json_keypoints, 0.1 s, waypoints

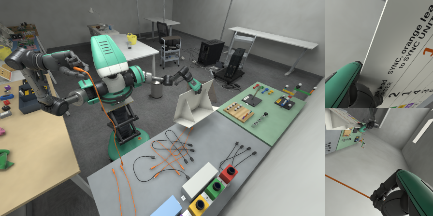R 529 -232 1493, 93 31 -18, -31 95 0, 0, tips 14 43 123, 24 47 125, 6 50 124, -10 43 56, -22 41 51. L 517 500 1095, -6 51 -86, -100 2 8, 0, tips 6 -36 123, 21 -48 124, 4 -49 123, -12 -48 122, -27 -47 109. Base. Camera 1058 -278 1748, -58 46 -68, 61 80 2
{"right": {"points": [417.3, -269.5, 1514.0, 532.6, -241.8, 1492.9, 526.3, -222.9, 1493.0], "thumb": [14.4, 42.6, 123.4], "index": [24.3, 47.2, 124.7], "middle": [5.8, 49.7, 124.2], "ring": [-10.1, 42.7, 55.6], "little": [-21.6, 41.4, 50.7]}, "left": {"points": [523.9, 438.8, 1197.6, 506.9, 500.5, 1095.6, 526.8, 500.2, 1094.0], "thumb": [6.3, -35.7, 122.8], "index": [20.8, -47.6, 124.2], "middle": [4.1, -48.6, 123.2], "ring": [-12.0, -48.0, 122.0], "little": [-27.2, -47.4, 108.6]}, "base": [0.0, 0.0, 0.000]}

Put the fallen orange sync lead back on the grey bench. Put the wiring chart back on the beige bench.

{"right": {"points": [417.7, -269.4, 1515.0, 532.8, -242.3, 1492.6, 526.6, -223.3, 1492.6], "thumb": [16.0, 52.8, 119.6], "index": [21.7, 40.9, 122.6], "middle": [5.3, 47.5, 122.4], "ring": [-9.5, 41.4, 56.7], "little": [-21.2, 41.4, 50.8]}, "left": {"points": [525.1, 438.2, 1197.7, 508.0, 500.1, 1095.9, 527.9, 499.7, 1094.3], "thumb": [13.1, -66.7, 108.5], "index": [19.0, -30.1, 114.9], "middle": [4.4, -43.7, 120.2], "ring": [-11.7, -44.0, 120.0], "little": [-25.7, -44.0, 106.9]}, "base": [4.7, -1.0, 0.000]}
